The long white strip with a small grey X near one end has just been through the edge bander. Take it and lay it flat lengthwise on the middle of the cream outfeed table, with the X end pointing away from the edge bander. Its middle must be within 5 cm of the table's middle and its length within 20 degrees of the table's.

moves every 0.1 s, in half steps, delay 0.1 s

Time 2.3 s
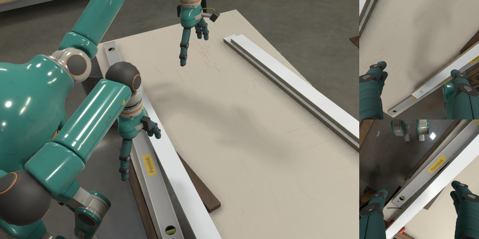C544 R462679406500600500543500590126t500425646i512574647m488574647e424632343 L498664498500600500458500409126t500575645i512426647m488426647e443627544

hold
Le507512503
Le519530506
Le523538507
Le520530504
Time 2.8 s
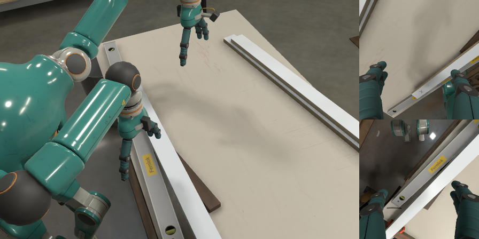C544 R462679406500600500543500590126t500425646i512574647m488574647e424632343 L498664498500600500458500409126t500575645i512426647m488426647e446632545

hold
Le511516500
L500500500
hold
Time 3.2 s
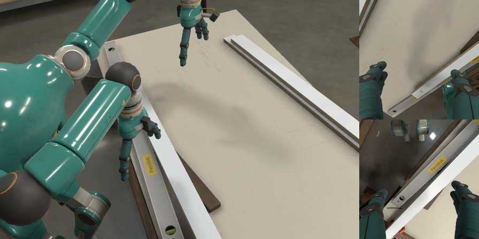C544 R462679406500600500543500590126t500425646i512574647m488574647e425632343 L498664498500600500458500409126t500575645i512426647m488426647e448636545

L500500500
hold
Le507508503
hold
hold
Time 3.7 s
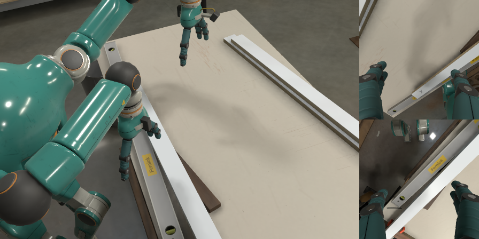C544 R462679406500600500543500590126t500425646i512574647m488574647e424632343 L498664498500600500458500409126t500575645i512426647m488426647e449637546

hold
hold
hold
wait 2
L501498498
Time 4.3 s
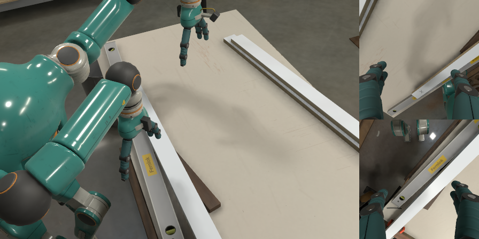C544 R462679406500600500543500590126t500425646i512574647m488574647e424632343 L498664498500600500458500409126t500575645i512426647m488426647e449637546

hold
R498500499 L500500496t500496500i500504500m500504500
R486500492 L497504480500506500500t500488500i500512500m500512500
R471500482 L496510457500510500500t500488500i500512500m500512500e523508486
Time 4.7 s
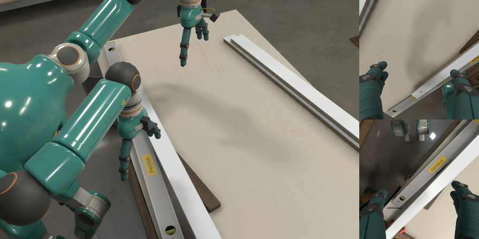C544 R460679404500600499543500590126t500425646i512574647m488574647e424632342 L497665495500600500456500410115t500567646i512434647m488434647e451638545

R457500472 L494514435501514498500t500490500i500511500m500511500e534506475
R449500466 L492518419501516498500t500493500i500511500m500511500e530486469
R447500466 L492520408500518500500t500495500i500511500m500511500e535478462
R450498469 L489524392498522499500t500495500i500504500m500504500
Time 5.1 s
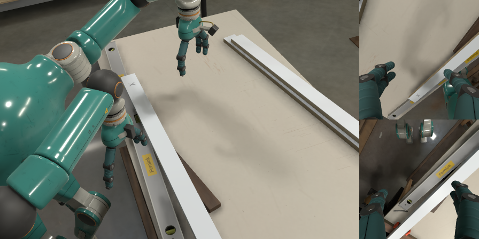C544 R450679398501600500543500590126t500425646i512574647m488574647e418632332 L496668481500600500447500415095t500558646i512446647m488446647e458636539

R460500475 L488526390500524500500t500494500i500504500m500504500
R474500483 L491526399499522502500t500495500i500499500m500499500
R488500493 L492526402498520499500t500497500i500506500m500506500
L491526404498520499500t500500499i500503500m500503500e541494435
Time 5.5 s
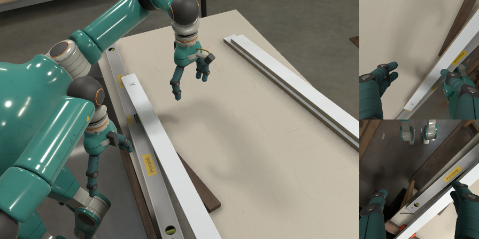C544 R444679395500600500543500590126t500425646i512574647m488574647e414632327 L494674458501600500433500425087t500553646i512449647m488449647e469635525

R498500499 L490526401498520499500t500499500i500500499m500500499e539494430
L492528402498520499500t500489500i500507500m500507500e536496426
L491530404498522499500t500497500i500500499m500500499e536506422
L491530404498522499500t500494500i500505500m500505500e533510418
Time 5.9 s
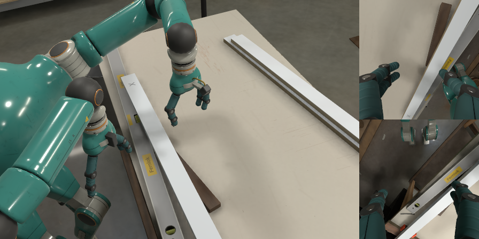C544 R444679394500600500543500590126t500425646i512574647m488574647e414632327 L492680436501600500422500437076t500547646i512454647m488454647e477634508

L491532404498520499500t500503500i500497500m500497500e527508416
L491534406500520500500e522508414
L491536406498520499500
L492540408498520499500
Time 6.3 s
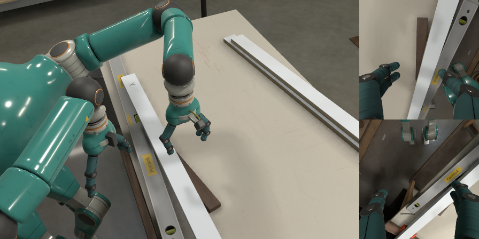C544 R444679394500600499543500590126t500425646i512574647m488574647e414632327 L490688412501600499413500451081t500549646i512452647m488452647e482637489

L493538420498518499500
L495536433498516499500
L497530449498512499500
L496522466500508500500
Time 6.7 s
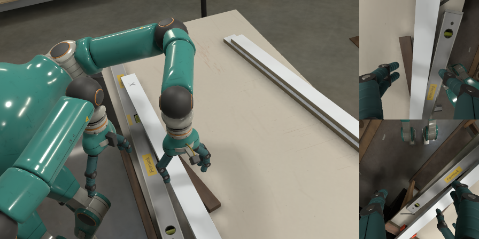C544 R444679394500600499543500590126t500425646i512574647m488574647e414632327 L489695400501600499408500461081t500549646i512451647m488451647e484641475

L499512482500504500500
hold
hold
hold
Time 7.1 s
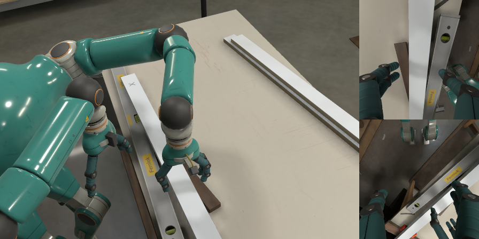C544 R444679395500600500543500590126t500425646i512574647m488574647e414632327 L489696397501600499407500462081t500549646i512451647m488451647e484642472

hold
L499520502t500494500i500505500m500505500
L501540503
L503550503i500505500m500505500
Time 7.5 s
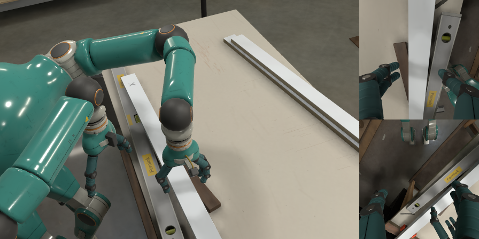C544 R444679394500600500543500590126t500425646i512574647m488574647e414632327 L489702398501600499407500462072t500545646i512455647m488455647e484644473

L502550501i500505500m500505500
L500542500i500505500m500505500e503516499
L500530500t500497500i500505500m500505500e502506501
L500514500t500496500i500505500m500505500
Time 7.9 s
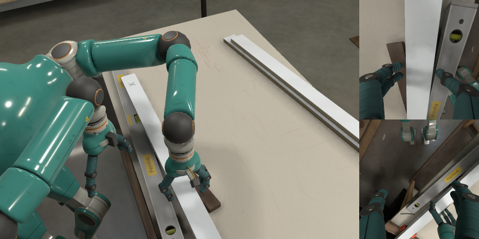C544 R444679394500600500543500590126t500425646i512574647m488574647e414632327 L489710398501600499407500462066t500543646i512460647m488460647e485648473

Lt500496500i500505500m500505500
Lt500495500i500505500m500505500
Lt500495500i500505500m500505500
Lt500495500i500505500m500505500
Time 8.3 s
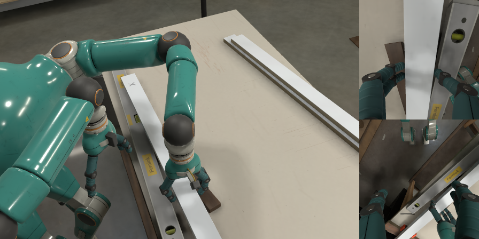C544 R444679394500600500543500590126t500425646i512574647m488574647e414632327 L489710398501600499407500462055t500537646i512465647m488465647e485648473

Lt500495500i500505500m500505500
Lt500495499i500503500m500503500
L500500500t500485496i500510498m500510498
Lt500475493i500518496m500518496
Lt500473492i500520495m500520495
Lt500473491i500522494m500522494
hold
L500496500
L500490500
L500482500
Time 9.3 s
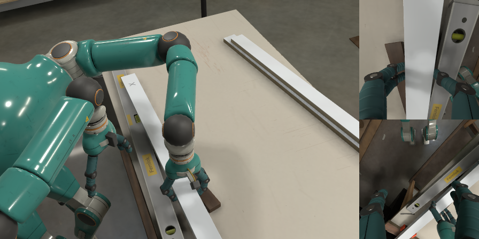C544 R444679394500600500543500590126t500425646i512574647m488574647e414632327 L489710398501600499407500462049t500534645i512468646m488468646e485648473

L501472498
L501462498500500500500
R500500500 L500454500502500501500
L500458500
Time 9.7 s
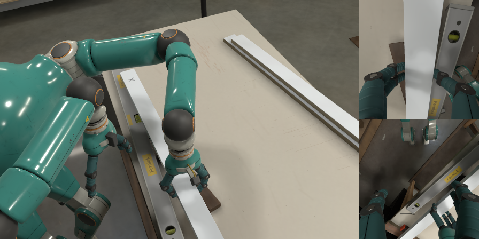C544 R444679394500600500543500590126t500425646i512574647m488574647e414632327 L490704398500600500407500462049t500534645i512468646m488468646e484645473

L498468499
hold
L500492500
hold
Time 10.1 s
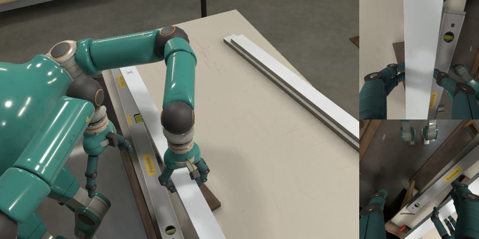C544 R444679394500600500543500590126t500425646i512574647m488574647e414632327 L490700398500600500407500462049t500534645i512468646m488468646e484643472

hold
hold
L504494517
L511494537
L518494557500502500500
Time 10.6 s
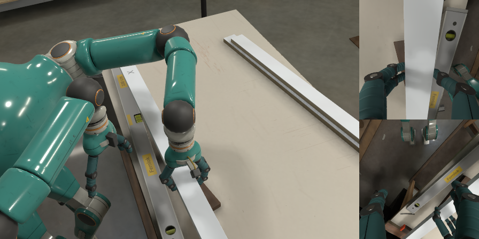C544 R444679394500600500543500590126t500425646i512574647m488574647e414632327 L491700402500600500407500462049t500534645i512468646m488468646e484643476

L521494571
L526494586
L528494596e491494587
L530496598e485492587
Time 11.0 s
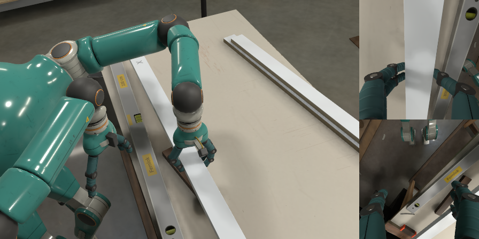C544 R444679394500600500543500590126t500425646i512574647m488574647e414632327 L496700420500600500407500463049t500534645i512468646m488468646e484643493

L530494596500502500500e481498585
L530494596e477496579
L530494598
L528496597502502501500
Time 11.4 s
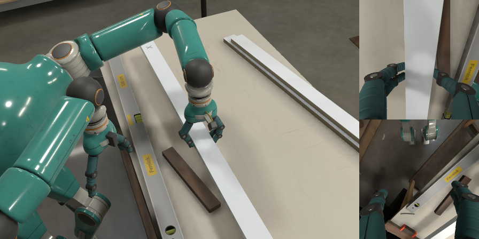C544 R444679394500600500543500590126t500425646i512574647m488574647e414632327 L503700441500600499407500464049t500534645i512468646m488468646e478643512

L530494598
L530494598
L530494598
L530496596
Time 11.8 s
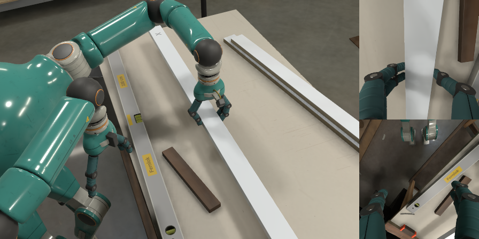C544 R444679395500600500543500590126t500425646i512574647m488574647e414632327 L509700463500600500406500465049t500534645i512468646m488468646e471643527

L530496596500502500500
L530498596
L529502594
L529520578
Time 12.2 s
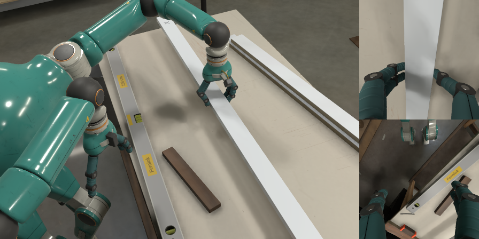C544 R444679395500600500543500590126t500425646i512574647m488574647e414632327 L517702486500600499406500466049t500534645i512468646m488468646e463643536

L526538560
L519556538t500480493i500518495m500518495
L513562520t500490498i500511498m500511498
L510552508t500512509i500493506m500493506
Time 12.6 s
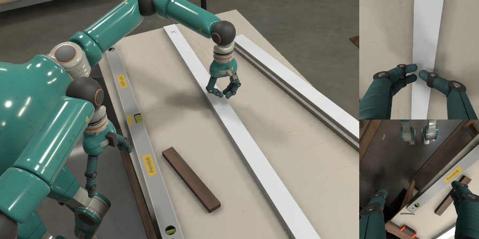C544 R444679395500600500543500590126t500425646i512574647m488574647e414632327 L521712493500600500406500466000t500505637i512492640m488492640e462645538

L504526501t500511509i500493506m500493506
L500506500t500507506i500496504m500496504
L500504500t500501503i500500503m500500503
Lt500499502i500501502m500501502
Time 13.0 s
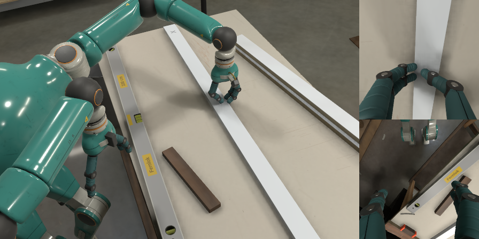C544 R444679394500600500543500590126t500425646i512574647m488574647e414632327 L522713494500600500406500466006t500512644i512489646m488489646e462646538

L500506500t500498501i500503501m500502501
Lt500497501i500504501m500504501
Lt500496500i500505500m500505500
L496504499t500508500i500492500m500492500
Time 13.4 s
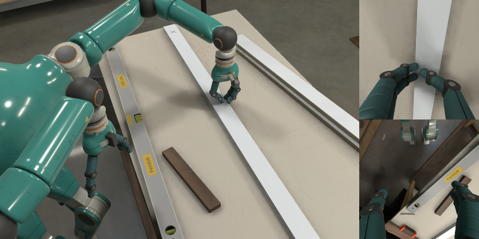C544 R444679394500600500543500590126t500425646i512574647m488574647e414632327 L522713494500600500406500466000t500509645i512492647m488492647e462646538

L493492491t500520500i500480500m500483500
L488480482t500527500i500468499m500473499
L487478480500502500500t500529499i500470499m500470499
L489484485t500522500i500478500m500476500
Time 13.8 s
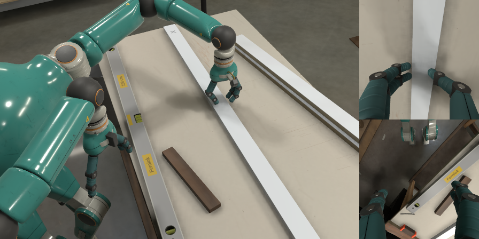C544 R444679394500600500543500590126t500425646i512574647m488574647e414632327 L520710491500600500406500466051t500535645i512465646m488468646e462645538

L493492491t500512500i500489500
hold
Lm500498500
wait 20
L500520500t500495500i500505500m500505500
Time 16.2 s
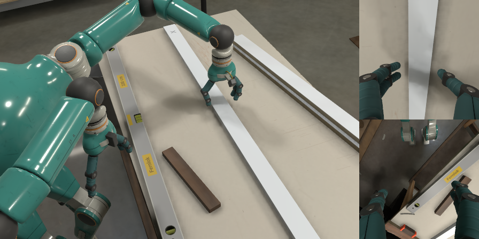C544 R444679394500600500543500590126t500425646i512574647m488574647e414632327 L519709489500600500406500466075t500547645i512454646m488454646e462645537

L498540499
L498540499t500495500i500505500m500505500
L500528500t500495500i500505500m500505500
L500514500t500495500i500505500m500505500
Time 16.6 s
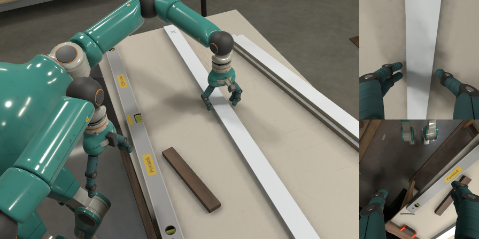C544 R444679394500600500543500590126t500425646i512574647m488574647e414632327 L519716489500600500406500466065t500542645i512459646m488459646e463646537

L500504500t500495500i500505500m500505500
Lt500495500i500505500m500505500
Lt500495500i500505500m500505500
Lt500501500i500505500m500505500
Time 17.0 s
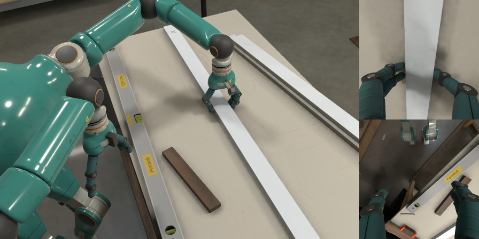C544 R444679394500600500543500590126t500425646i512574647m488574647e414632327 L519717489500600500406500466053t500536645i512466646m488465646e463647537

L500500500t500501500i500505500m500505500
Lt500494500i500503500m500503500
Lt500483496i500510498m500510498
Lt500473493i500517496m500517496
Lt500473491i500520495m500520495
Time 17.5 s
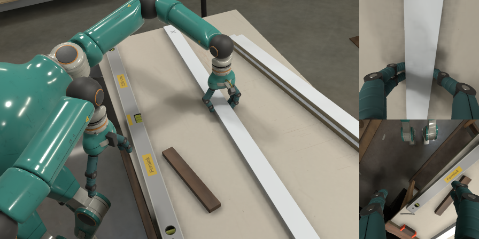C544 R444679394500600500543500590126t500425646i512574647m488574647e414632327 L519717489500600500406500466049t500533645i512467646m488467646e463647537

Lt500473492i500521495m500521495
hold
L500498500
L500494500
L500488500
L500482500
L501474498
L501472498
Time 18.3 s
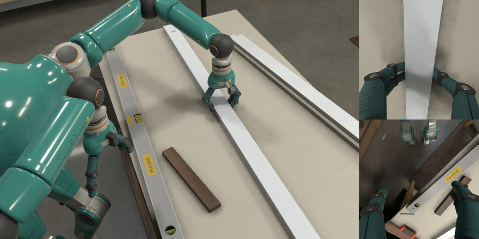C544 R444679395500600500543500590126t500425646i512574647m488574647e414632327 L518716490500600500406500466049t500533645i512467647m488467647e463646537

L500470500500502500500
L500474500
L501484498500500500500
hold
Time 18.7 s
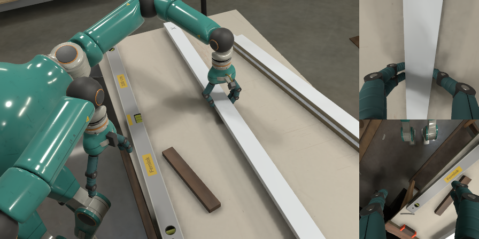C544 R444679395500600500543500590126t500425646i512574647m488574647e414632327 L519711489500600500406500467049t500533645i512467647m488467647e462645537

hold
hold
L509500515
L519508527
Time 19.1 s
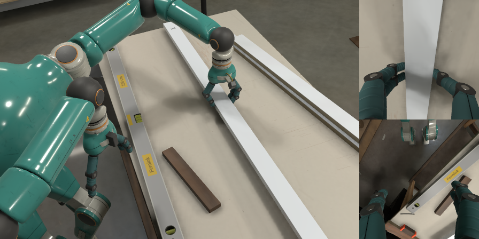C544 R444679395500600500543500590126t500425646i512574647m488574647e414632327 L519711489500600500406500467049t500533645i512467647m488467647e462645537

L516518524500498500500
L508522512
L503518503
L501512503
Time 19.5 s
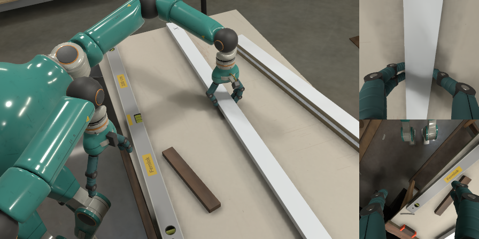C544 R444679395500600500543500590126t500425646i512574647m488574647e414632327 L522716494499600500406499466049t500533645i512467647m488467647e463647537

L500504500
hold
hold
L499504502t500486497i500511498m500511498
Lt500499500i500501500m500501500
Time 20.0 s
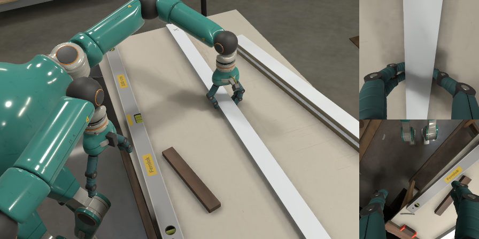C544 R444679394500600500543500590126t500425646i512574647m488574647e414632327 L522717494500600500406500466050t500534645i512467647m488467647e463647537

Lt500501500i500499500m500499500
Lt500502500i500497500m500497500
Lt500503500i500496500m500496500
Lt500507500i500492500m500492500
Lt500513500i500487500m500484500
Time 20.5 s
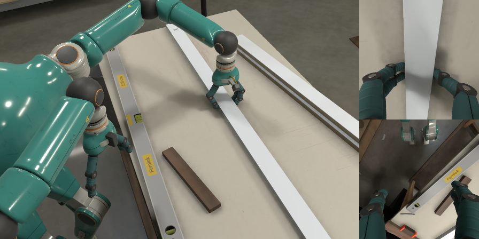C544 R444679394500600500543500590126t500425646i512574647m488574647e414632327 L522718494500600500406500466056t500537645i512464647m488464647e463647537

L500502500i500486500m500484500
Lt500506500i500488499m500486499
Lt500502500i500492499
L500492500
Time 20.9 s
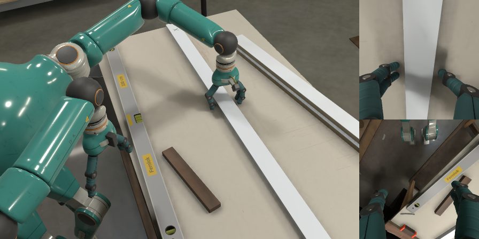C544 R444679394500600500543500590126t500425646i512574647m488574647e414632327 L522718494500600500406500466083t500548645i512449646m488448646e463647537

L500476500i500498500m500504500
L498454499i500503501m500506501
L496436499i500505501
L488426497
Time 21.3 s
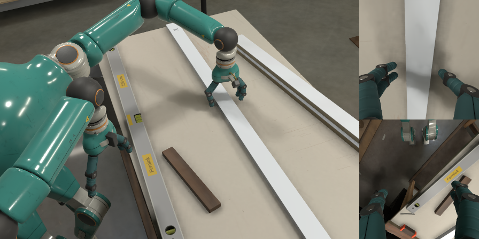C544 R444679394500600500543500590126t500425646i512574647m488574647e414632327 L522711494500600500406500466083t500549646i512448646m488450646e462645538

L475422497i500503500m500502500
L458428496m500501500
L444436495
L441450496
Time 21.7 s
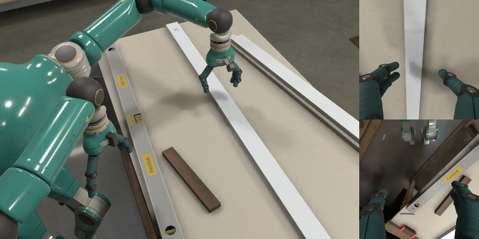C544 R444679394500600500543500590126t500425646i512574647m488574647e414632327 L515695493500600500406500466080t500549646i512452647m488452647e457641541

L446464495
L463480496
L484492498
hold
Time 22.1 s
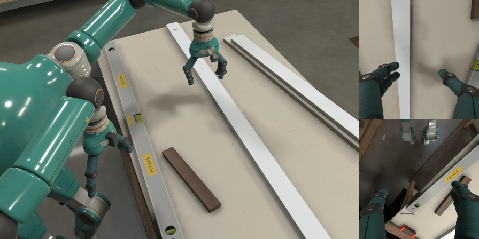C544 R444679394500600500543500590126t500425646i512574647m488574647e414632327 L505688492500600500406500466080t500549646i512452647m488452647e452640544

hold
hold
hold
hold
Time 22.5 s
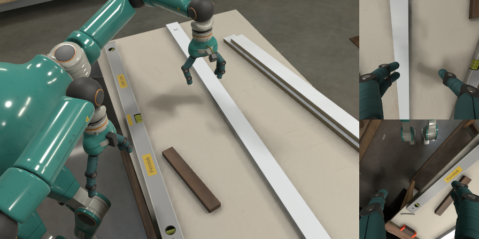C544 R444679394500600500543500590126t500425646i512574647m488574647e414632327 L505688492500600500406500466080t500549646i512452647m488452647e452640544

hold
hold
hold
hold
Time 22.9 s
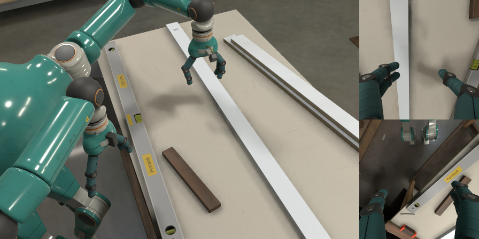C544 R444679394500600500543500590126t500425646i512574647m488574647e414632327 L505688492500600500406500466080t500549646i512452647m488452647e453640544

hold
hold
hold
hold
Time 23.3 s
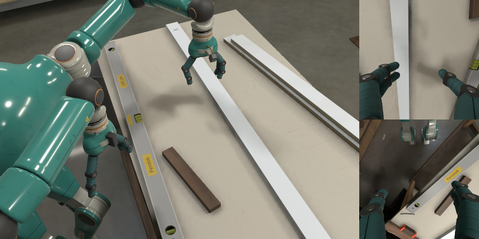C544 R444679394500600500543500590126t500425646i512574647m488574647e414632327 L505688492500600500406500466080t500549646i512452647m488452647e453640544

done
